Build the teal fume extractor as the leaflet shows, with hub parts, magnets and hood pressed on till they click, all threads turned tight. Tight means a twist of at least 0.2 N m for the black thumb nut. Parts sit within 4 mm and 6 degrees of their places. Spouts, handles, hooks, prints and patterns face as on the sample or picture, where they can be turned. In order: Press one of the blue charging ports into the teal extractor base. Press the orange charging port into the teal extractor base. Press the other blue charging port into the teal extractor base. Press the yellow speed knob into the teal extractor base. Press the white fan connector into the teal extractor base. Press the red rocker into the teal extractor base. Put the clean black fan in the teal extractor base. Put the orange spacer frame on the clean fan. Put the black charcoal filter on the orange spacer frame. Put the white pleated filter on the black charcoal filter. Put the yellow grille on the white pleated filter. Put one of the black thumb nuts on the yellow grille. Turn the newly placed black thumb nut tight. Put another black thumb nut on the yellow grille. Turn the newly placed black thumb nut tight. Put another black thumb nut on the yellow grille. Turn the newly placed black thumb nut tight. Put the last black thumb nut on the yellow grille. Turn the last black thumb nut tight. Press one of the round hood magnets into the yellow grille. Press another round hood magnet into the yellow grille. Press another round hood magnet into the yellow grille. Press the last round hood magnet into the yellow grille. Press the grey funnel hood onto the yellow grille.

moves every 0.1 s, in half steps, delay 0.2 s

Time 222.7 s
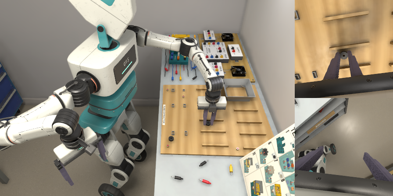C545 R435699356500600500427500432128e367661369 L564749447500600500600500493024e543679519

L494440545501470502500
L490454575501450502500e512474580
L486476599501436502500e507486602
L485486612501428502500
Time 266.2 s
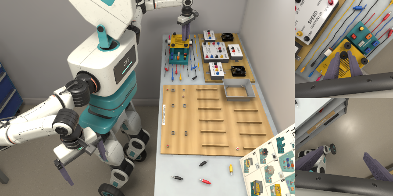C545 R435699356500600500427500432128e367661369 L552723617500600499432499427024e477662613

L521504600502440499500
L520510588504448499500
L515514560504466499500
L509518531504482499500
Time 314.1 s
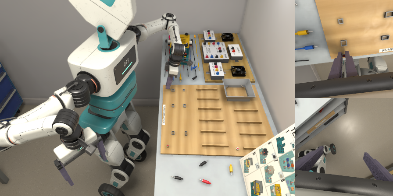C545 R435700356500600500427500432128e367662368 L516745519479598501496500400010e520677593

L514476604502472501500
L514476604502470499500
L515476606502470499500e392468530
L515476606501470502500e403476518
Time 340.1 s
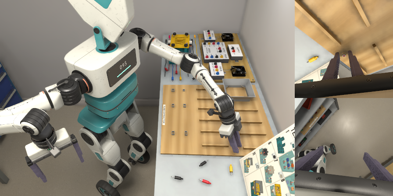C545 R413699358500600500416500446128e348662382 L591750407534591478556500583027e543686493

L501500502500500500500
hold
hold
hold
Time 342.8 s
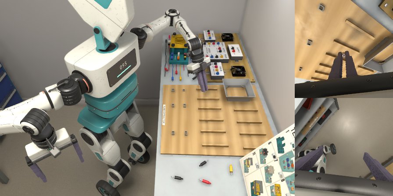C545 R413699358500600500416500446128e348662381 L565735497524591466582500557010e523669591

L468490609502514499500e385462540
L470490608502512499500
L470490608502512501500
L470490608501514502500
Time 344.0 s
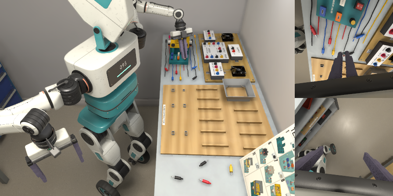C545 R413699358500600500416500446128e348662382 L545728568513591461595500531010e463655604

L470490608502514501500
L470490608502514499500
L470490608502512499500
L472496601502512501500
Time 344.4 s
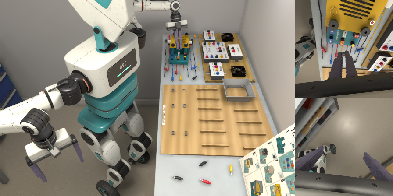C545 R413699358500600500416500446128e348662382 L538725592509591459598500522010e459657604

L477504589502512501500
L485514558
L493522529
L499516511502502499500
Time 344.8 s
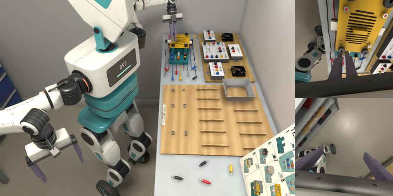C545 R413699358500600500416500446128e348662382 L531724613505591458599500513010e462659605

L501506502502502499500
hold
hold
L500508500
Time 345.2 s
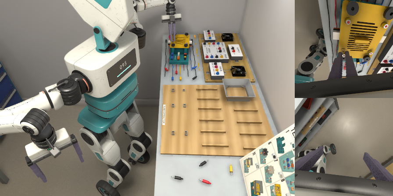C545 R413699358500600500416500446128e348662382 L531727617505591459599500511010e463660605

L498516499
L499520498
L500522500
L500522500
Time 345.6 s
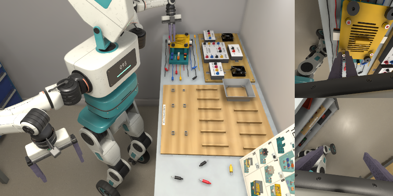C545 R413699358500600500416500446128e348662382 L530729617505591459599500511010e463661605

L500522500
L500522500
hold
hold
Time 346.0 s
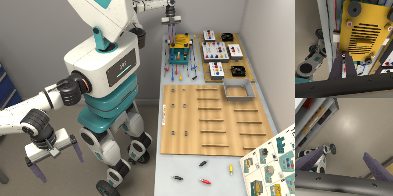C545 R412700357500600500416500446128e348661382 L530731617506591459599499512009e463662605

L500514500
L500506500
L500500500
L500494500
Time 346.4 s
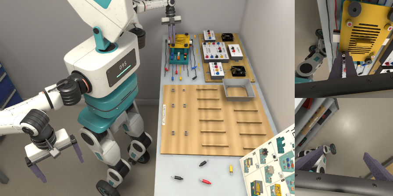C545 R412700357500600500416500446128e348661382 L530731617505591459599499511009e464662605

hold
hold
hold
L500496500500500500513
L500500500
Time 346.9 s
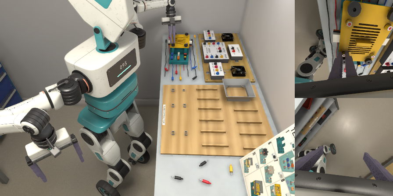C545 R413699358500600500416500446128e348662381 L530731617505591460599500511009e463662605

hold
hold
hold
hold
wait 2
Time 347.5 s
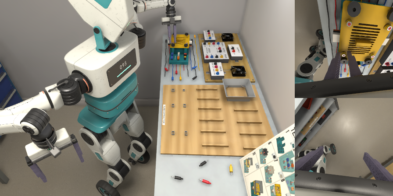C545 R413699358500600500416500446128e348661382 L530731617505591460599500511022e463662605

L500486500
L503472495
L519466472502500501500
L539470446506502500540
L555484427508504500540
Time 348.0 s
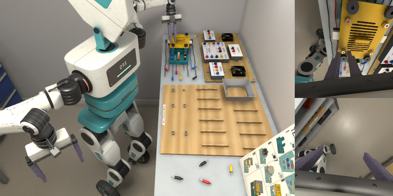C545 R413699358500600500416500446128e348662382 L531727616505591460599500511022e463660605

L562498416509504502540
L565506412509504502540
L566508409508504500540
L564506410508504500520
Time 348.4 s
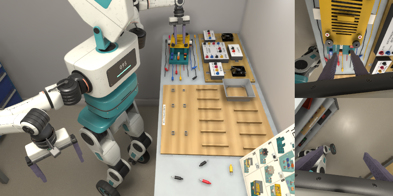C545 R413699358500600500416500446128e348662382 L543724599503594466600500509052e467657605

L565506412508504500500
L565506412508504500500
L565506412508504500500
L565506412508504500500
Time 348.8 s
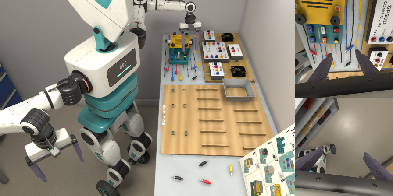C545 R413699358500600500416500446128e348662382 L557726580501596473600500506081e480656606

L567506411508504500500
L567506411508504500500
L565506412508504500500
L565506412508504498500
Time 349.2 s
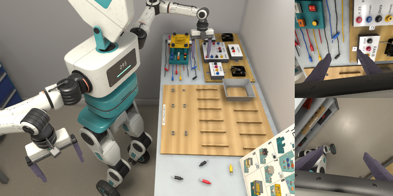C545 R413699358500600500416500446128e348662382 L572727560500598479600501502082e499658602

L565506412508504498500
L565506412510506499500
L567506411510506499500
L567506411510504497500
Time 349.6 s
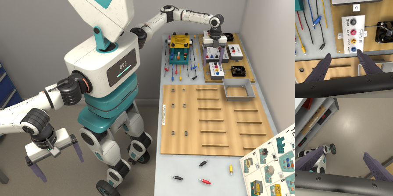C545 R413699358500600500416500446128e348662382 L586728541499599486600501499082e521666593

L567506411510504497500
L566506409510504497500e569516396
L565506412508504498500e563504389
L563506418508504498500e550498389
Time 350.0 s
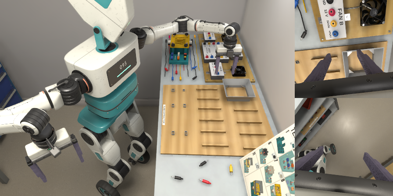C545 R413699358500600500416500446128e348662382 L600730521499600493600501496082e540675573

L555510427508504498500
L538516450505504496500
L520520476503502497500
L511514493
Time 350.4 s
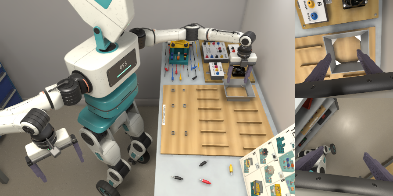C545 R413699357500600500416500446128e348662381 L613732504499600499600501493082e551675548

hold
hold
hold
L500512500
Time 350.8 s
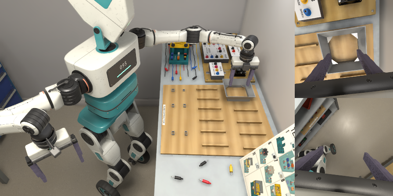C545 R413699358500600500416500446128e348662381 L614734502500600500600500493082e552676543

L500528500
L501544502
L501552502
L500548500
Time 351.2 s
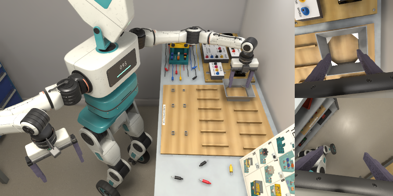C545 R413699358500600500416500446128e348662381 L614738502500600500600500493082e552677543

L502538499
L502528499
L500522500500500500523
L500514500
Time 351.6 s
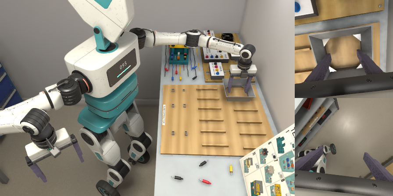C545 R413699358500600500416500446128e348662381 L615748502500600500600500493082e552681543

L500508500
hold
hold
hold
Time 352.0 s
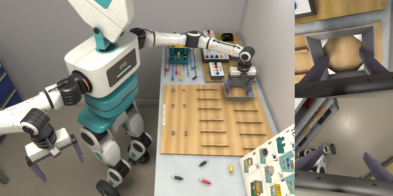C545 R413699358500600500416500446128e348662381 L615750502500600500600500493097e551682542

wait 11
L500490500
L499472502
L498442507
L490422517
L476418542e492466554
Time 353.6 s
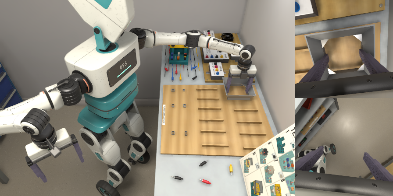C545 R413699358500600500416500446128e348662381 L614746503500600500600500492097e551682543

L464428566500502500500
L454446581
L450462589
L447476593501502502500
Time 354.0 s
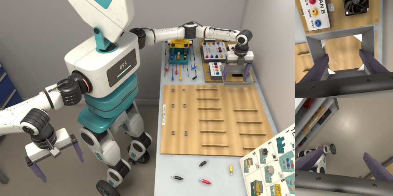C545 R413699358500600500416500446128e348662381 L609730513501600500600499492097e549675554

L446488596
L444494596
L444496596499502502500
L446496596
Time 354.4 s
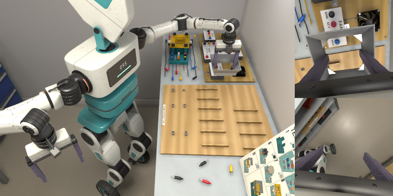C545 R413699358500600500416500446128e348662381 L597725534501600500600499491097e539673574

L446496596500502500500
L446496596
L446496596501502502500e424470548
L446496596e424474540
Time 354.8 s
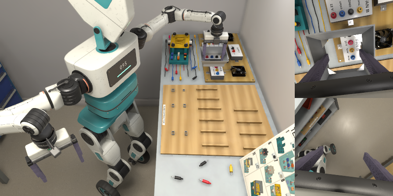C545 R413699358500600500416500446128e348662381 L585725555501600500599499489097e523667591

L447496595e422476534
L446496596500502500500e423476528
L446496596e425484523
L446496596e430486517
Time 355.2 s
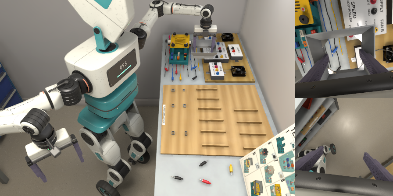C545 R413699358500600500416500446128e348662381 L573724576500600500599500488097e505661601

L446496596
L446496596501502502500
L447496595
L447496595502502499500
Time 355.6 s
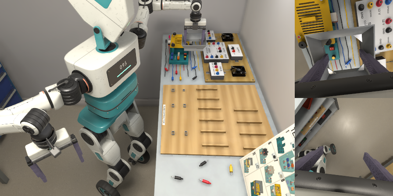C545 R413699358500600500416500446128e348661382 L561723597500600499599500487097e488657605

L447496593
L450498589
L455502579
L469510554
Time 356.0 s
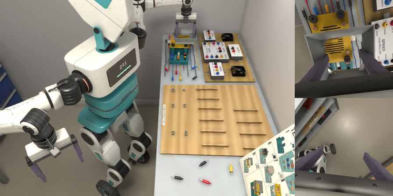C545 R413699358500600500416500446128e348662382 L550722618500600500599499486097e476655606

L485514527
L494510510501502502500
hold
hold
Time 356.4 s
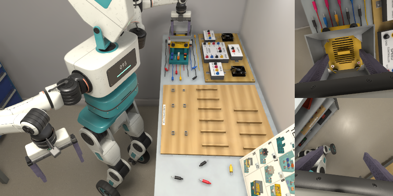C545 R413699358500600500416500446128e348662382 L544725628500600500599500486097e472656606

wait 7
L500498500
hold
hold
hold
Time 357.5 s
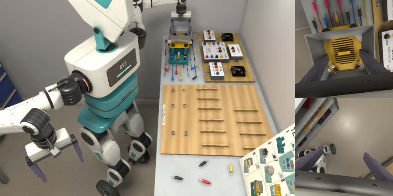C545 R413699358500600500416500446128e348662382 L544725628500600500599500485097e473656606

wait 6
L499512498502498499500
L499526498
L500528500
L500524500
L500524500
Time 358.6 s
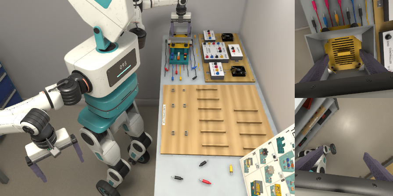C545 R413699358500600500416500446128e348662382 L544728627500600500599500486097e472657606

L500524500
L500524500
L500532500
L499532498
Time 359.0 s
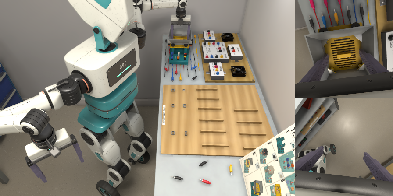C545 R412700357500600500416500446128e348661382 L544731627500600500599500486097e472658606

hold
hold
hold
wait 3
L500522500
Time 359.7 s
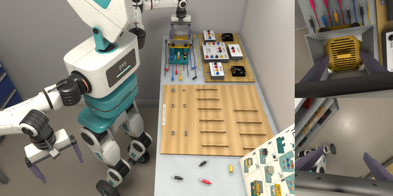C545 R412700357500600501416500446128e348661382 L544732628500600500599500486097e473658606

L500510500e492508500
L499502498
L499494498
L499492498
hold
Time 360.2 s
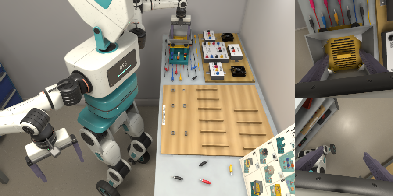C545 R413699358500600500416500446128e348662381 L544732628500600500599500486097e472659606

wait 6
L500496500500500500490
L500498500500500500490
L500498500500500500490
L500498500500500500490
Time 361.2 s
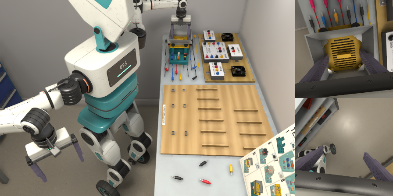C545 R413699358500600500416500446128e348662381 L544732628500600500599500486097e472658606

L498502501500500500495
hold
hold
hold
